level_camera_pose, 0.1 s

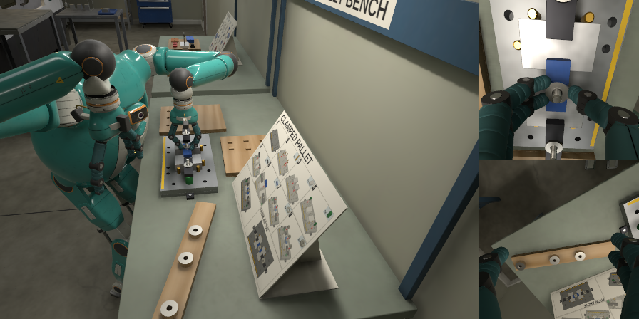R -253 412 558, 0 100 0, 27 0 96, 120, tips 0 -69 146, 12 68 147, -12 68 147. L -167 577 928, 0 100 0, -98 0 -18, 20, tips 0 18 146, 12 -18 147, -12 -19 147. Base. Camera 663, 2 56 83, 100 -3 0
R437603390500600500527500596120t500500500i500500500m500500500 L458644482500600500402500482020t500500500i500500500m500500500 B500500500

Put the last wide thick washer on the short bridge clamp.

R443608390500600500525500597102t500509499i500490499m500490499 L458644482500600500402500482023t500503500i500499500m500498500
